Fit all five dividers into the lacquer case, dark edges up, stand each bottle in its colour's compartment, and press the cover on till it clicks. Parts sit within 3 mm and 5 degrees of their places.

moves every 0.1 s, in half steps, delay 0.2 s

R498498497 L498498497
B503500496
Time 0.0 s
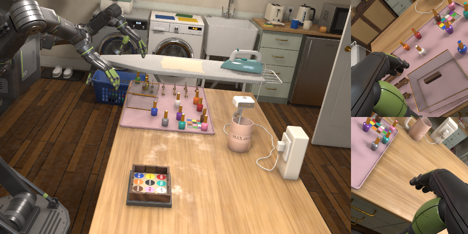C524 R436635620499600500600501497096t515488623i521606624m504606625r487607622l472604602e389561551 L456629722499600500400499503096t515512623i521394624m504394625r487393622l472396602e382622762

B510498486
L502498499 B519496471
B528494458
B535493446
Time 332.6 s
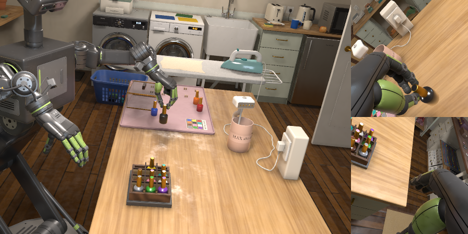C524 R434638485500600500597500476096t515488623i521606624m504606625r487607622l472604602e341608463 L502641590506600499402506517006t516464624i524440626m506445624r490458558l479459552e480618664

L486498397499504498500t502493498e516470404
L486500397
L486502397497504499500m500500499
L486510397498504501500i499507498r500500499
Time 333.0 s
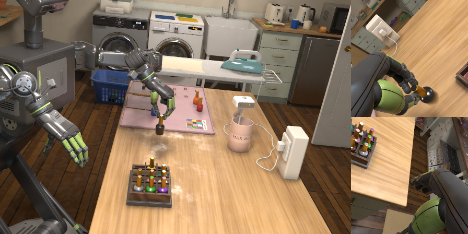C524 R434638484500600500597500476096t515488623i521606624m504606625r487607622l472604602e341608463 L499641563506600499402506520006t516464624i523440626m506445624r490458558l478459553e484613642

L487512399498504501500t502492498l500500499
L488518408499504498500t502491497m500501500r500499499e485500414
L489524424499504498500t502490497i499508497r500499499e482502428
L493526452m500502500r500499499
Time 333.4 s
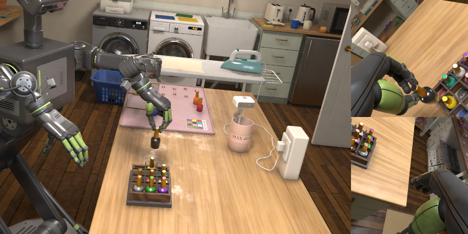C524 R434639484500600500597500476096t515488623i521606624m504606625r487607622l472604602e341608463 L497644540505600499403506523006t516463624i524440626m506445623r490458557l478459552e482613621

L497524481t502492498m500501500
L500514496
Lt502493498i498508498m500499500
L498498504t502494498i498507498
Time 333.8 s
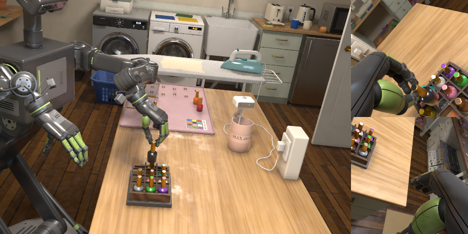C524 R434638485500600500597500476096t515488623i521606624m504606625r487607622l472604602e341607463 L496649533506600499403506524005t516463624i524440626m506446624r490457557l478459552e480615615

Lt502495498
Lt502496499i499506498m500498501r500501501l501500501
L498506508497500499500r500501502
L499516513496500498500t502493498i499507498m501500500
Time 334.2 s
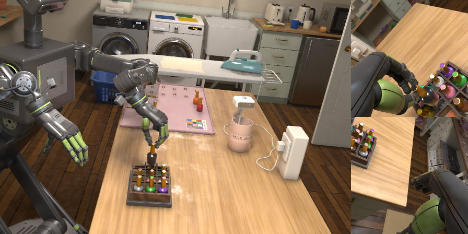C524 R434638485500600500597500476096t515488623i521606624m504606625r487607622l472604602e341608463 L496649533506600499403506524006t516463624i524440626m506446624r490457557l478459552e480616615

L499524513t501492498m500501500
L498530511499500498500r500500499
L498530508t501493498
L498530504t502494498i499506498
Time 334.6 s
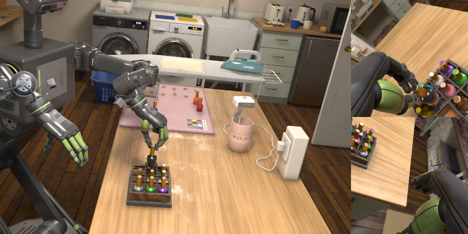C524 R434638485500600500597500476096t515488623i521606624m504606625r487607622l472604602e341607463 L496655535507600497403508524006t516463624i524440626m506445624r490458558l479459553e481619618

L499530503t502496499m500499500r500500501l500500501
L499534503t501497499i499505498r500500502
L500536504r500501503l500501502e498516501
L500536504i499504499e498514501
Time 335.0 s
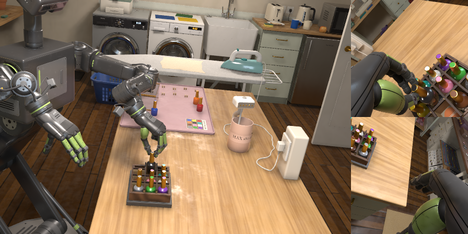C524 R434639484500600500597500476096t515488623i521606624m504606625r487607622l472604602e341608463 L495661535507600497403508524006t516464624i524441626m506445624r490458558l478459553e480624619

L499532503t501493498i499505499e498512501
L499524503t502491497i499506498m500501499r500500499l501500500e498512501
L499510503r500499498l500499498
Lm500501500
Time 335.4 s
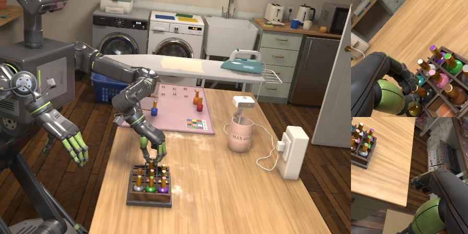C524 R434639485500600500597500476096t515488623i521606624m504606625r487607622l472604602e341608463 L496670535507600497403508524006t515464624i524440626m506445624r490459560l478460555e480627619

Lt502492498i499508498m500501500r499499498
Lt502490497i498509497m500502499r499499498l500499499
Lm500502499l500499499
Lt502491497m500501500r500499498
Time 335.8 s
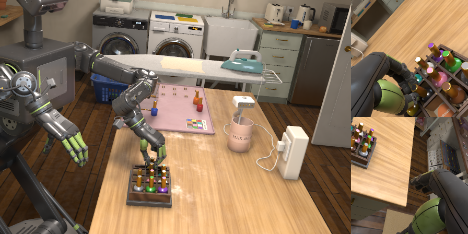C524 R434638484500600500597500476096t515488623i521606624m504606625r487607622l472604602e341608463 L496670535507600497403508524005t516463624i524440626m506446624r490458558l478459553e480627619

L498496504t502493498i499508498m500499501l501500499
L497496507t503494498i499507498
hold
Lt502496499i498506498m500498501r500501501l500501501
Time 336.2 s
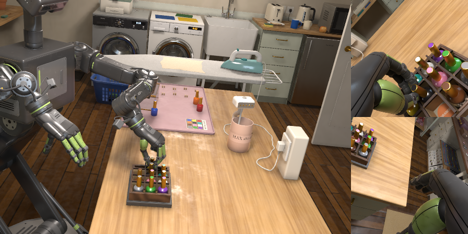C524 R434638484500600500597500476096t515488623i521606624m504606625r487607622l472604602e341608463 L495670535507600497403508524004t515463624i524440626m506446624r490457556l478458551e480627619

Lr500501502l500501502
Lt501496499i499505498r500501503
Lt501497499i500503499r500500501
Lt500499500i501500500m500501500r500499499l500500499
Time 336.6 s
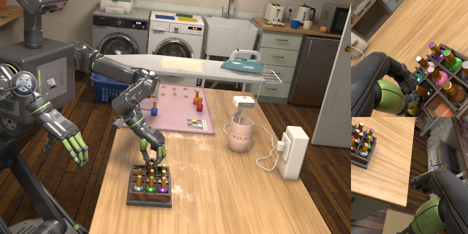C524 R434638484500600500597500476096t515488623i521606624m504606625r487607622l472604602e341608463 L495670535507600497403508524006t516464624i523441626m506445625r490458558l478459553e480627620

Lt500501500i500498501m500499500
Lt500503500i500496500m500497500l500499499
Lt500506500i500494500m500493500r500501500l501500501
Li500496499m500493500r500500502l501501504
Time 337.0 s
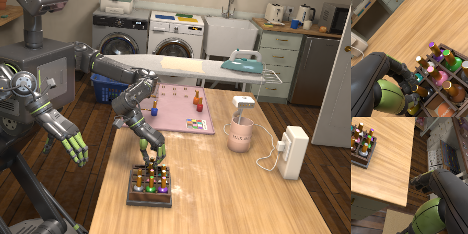C524 R434638485500600500597500476096t515488623i521606624m504606625r487607622l472604602e341608463 L495670535507600497403508524009t516465624i524438627m506444625r490457557l478459552e480627620

Li500498499r500503504l500501503
Li499501500m500497501r500503504l500500503
L499494503i499501500r500502504l500500503
L499482503r500501503l500500502
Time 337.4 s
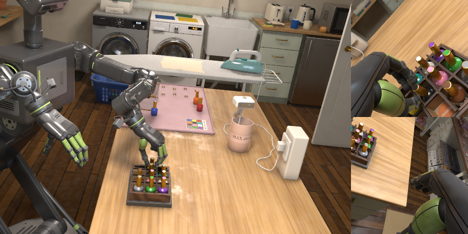C524 R434638485500600500597500476096t515488623i521606624m504606625r487607622l472604602e341608463 L495670535507600497403508524019t515470625i524435625m506437625r490459560l478460555e480627620

L500468512l500500502
L505458530r500500502
L514458555t499503500i500498500m500497500
L524470582r500499502l501501502
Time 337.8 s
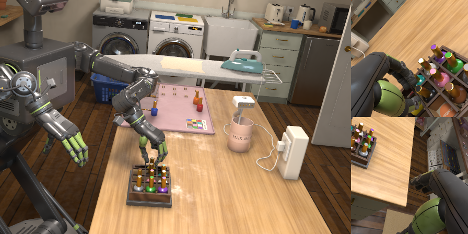C524 R434639484500600500597500476096t515488623i521606624m504606625r487607622l472604602e341608463 L496664538508600497403508524020t516470625i523436626m506436625r490461564l478460558e481624622

L531482599e513488597
L531490606t500501500
L530492605
L529496603
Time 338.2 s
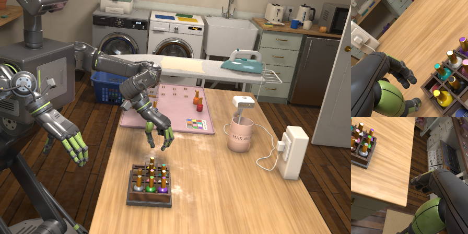C524 R434638485500600500597500476096t515488623i521606624m504606625r487607622l472604602e341608463 L501660555508600497403508524025t515473625i523434626m506433625r490460566l479460559e484622642

L530498602
L531500604e474492600
L532498605e466486603
L530498605
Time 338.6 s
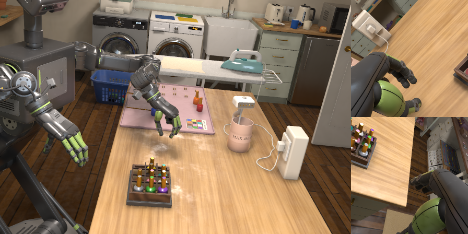C524 R434638485500600500597500476096t515488623i521606624m504606625r487607622l472604602e341608463 L508660578507600497403508524025t515473625i523434626m506433625r490460566l479461560e479622665

L530498605
L531498604
L531498604
L531498604
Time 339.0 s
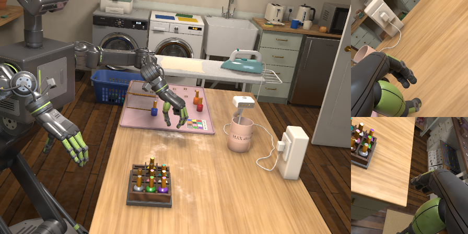C524 R434638485500600500597500476096t515488623i521606624m504606625r487607622l472604602e341608463 L515659601507600497403508524025t515473625i523434626m506433625r490460566l479461560e469620686

L531498604
L530498605
L530498605
L530500602
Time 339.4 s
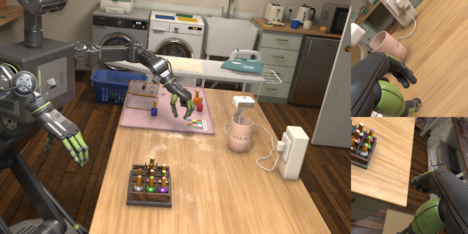C524 R434638485500600500597500476096t515488623i521606624m504606625r487607622l472604602e341608463 L523660627507600497403508524025t515473625i523434626m506433625r490460566l479461560e456618700

L530500602
L531498604
L531498604
L530498602
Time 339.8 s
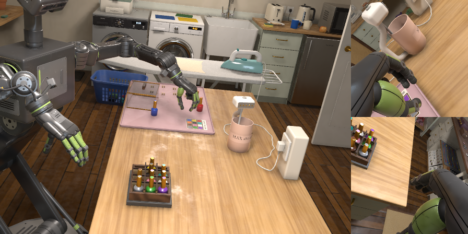C524 R434638485500600500597500476096t515488623i521606624m504606625r487607622l472604602e341608463 L529660647507600497403507525025t515473625i523434626m506433625r490460566l479461560e446615708

L530498602
L532498601502500499500
L532498601
L530500602
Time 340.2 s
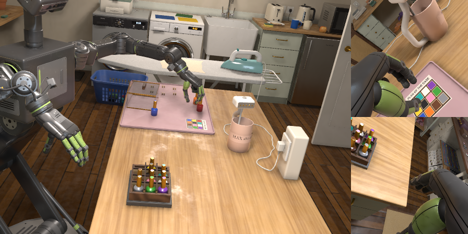C524 R434638485500600500597500476096t515488623i521606624m504606625r487607622l472604602e341608463 L537660673507600497403507525025t515473625i523434626m506433625r490460566l479461560e441614711

L531504604
L532506601
L530510597
L527516590502498499500e532508484
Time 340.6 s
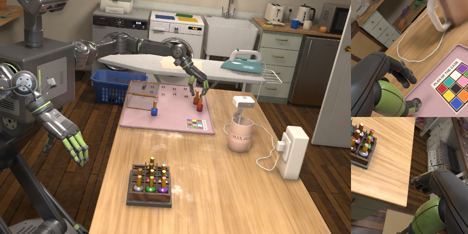C524 R434638485500600500597500476096t515488623i521606624m504606625r487607622l472604602e341608463 L543661693507600497403507525025t515473625i523434626m506433625r490460566l479461560e443615710

L521520572e531506482
L511520543e520504487
L505518518
L502508506
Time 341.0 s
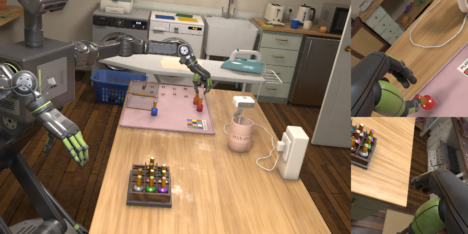C524 R434638485500600500597500476096t515488623i521606624m504606625r487607622l472604602e341608463 L548665711507600497403507524025t515473625i523434626m506433625r490460566l479461560e449616706

L498500501
hold
hold
hold
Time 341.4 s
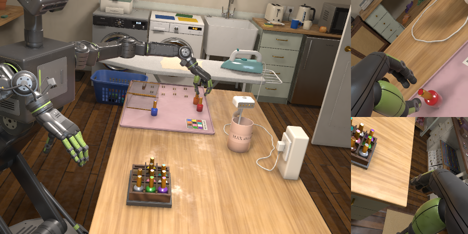C524 R434638485500600500597500476096t515488623i521606624m504606625r487607622l472604602e341608463 L549667712507600497403507524025t515473625i523434626m506433625r490460566l479461560e450617705

hold
L498496497
L497496495
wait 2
L500510496503500501500
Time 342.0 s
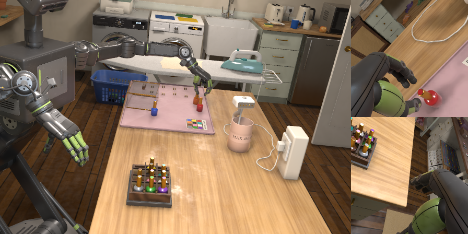C524 R434638485500600500597500476096t515488623i521606624m504606625r487607622l472604602e341608463 L549667712507600498403507524025t515473625i523434626m506433625r490460566l479461560e449617706

L501524494t500498500i500501500m500501500
L501530494t501494499i500503499m500503499r500500499l500500499
L499526498t500499500i500501500m500501500r499500500l500501500
L497514499t500494499i500503499m500503499r500500499l500500499
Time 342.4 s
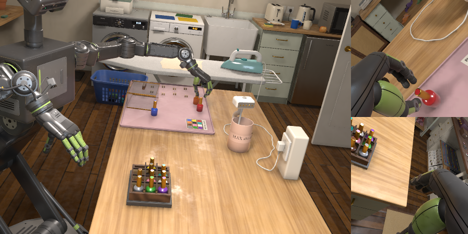C524 R434638485500600500597500476096t515488623i521606624m504606625r487607622l472604602e341608463 L549671711507600499403507524024t515472625i523434626m506434625r490460566l479461560e450618705

L497502499t500501500i501500500m500501500r500500501l500500501
Lt500501500
Lt500497500i500503500m500504500
Lt500497500
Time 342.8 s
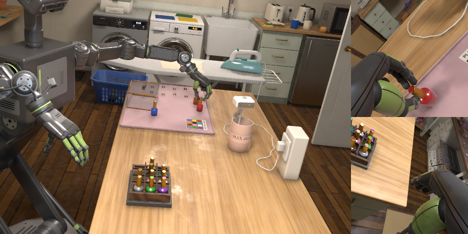C524 R434638485500600500597500476096t515488623i521606624m504606625r487607622l472604602e341608463 L549674711507600499403507524019t515470624i524436625m506436625r490460566l478461560e450618705

Lt500496500i500504500m500504500
Lt500497500i500504500m500504500
Lt500497500i500504500
Lt500495498i499502499m500501499r500500499l500500499
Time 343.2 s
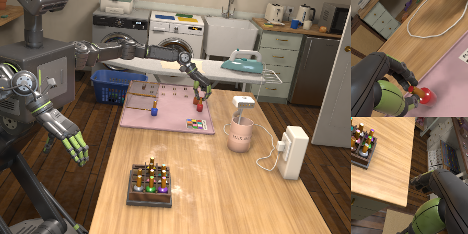C524 R434638485500600500597500476096t515488623i521606624m504606625r487607622l472604602e341608463 L549674711507600499403507524011t515466624i524440625m506441625r490460566l478461560e450618705

Lt501488496i499504498m500504498r500500497l501500497
Lt502482493i498507497m500506497
L499496498t503484494i498509497r500500497
L499486498t503485495i498511497m500506498r500500497l501500497
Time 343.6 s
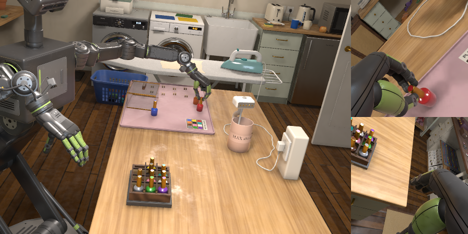C524 R434638485500600500597500476096t515488623i521606624m504606625r487607622l472604602e341608463 L549674711507600499403507524006t514463623i524440625m506444624r490460564l479461558e450618705

L499476498t502492497i499509497m500502499r500500497
L497468499r500500497
L497464499t502491497r500500497l500500498
L499474498t503489497m500503499l500500498
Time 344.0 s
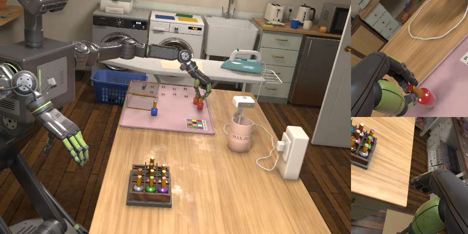C524 R434638485500600500597500476096t515488623i521606624m504606625r487607622l472604602e341608463 L549669711507600499403507524006t514463623i524441625m506445623r490460561l479461555e450617705

hold
Lr500499498l500499498
hold
L497496499
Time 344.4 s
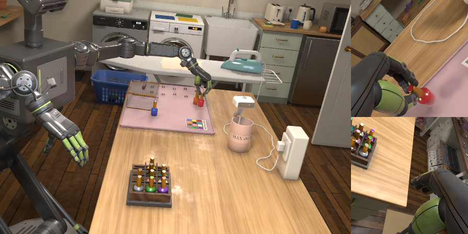C524 R434638485500600500597500476096t515488623i521606624m504606625r487607622l472604602e341608463 L549667711507600499403507524006t515463623i524440625m506445624r490460558l479460553e450617705

L496484498r499499499l500499499
L496468493
L492446477500502500500
L486432457r500498499
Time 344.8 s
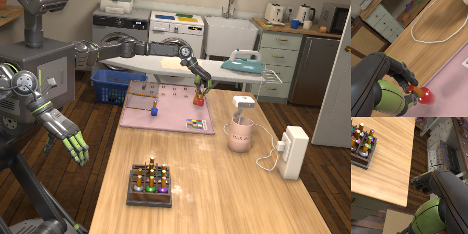C524 R434638485500600500597500476096t515488623i521606624m504606625r487607622l472604602e341608463 L549663710507600499403507524006t515463624i524440625m506445624r490459557l478459551e449616706

L478436433500504500500
L474448412t503488496i498509497
L472464401500504500500t504486495i498510497m499504498
L471476397501506502500t504485494m499505497
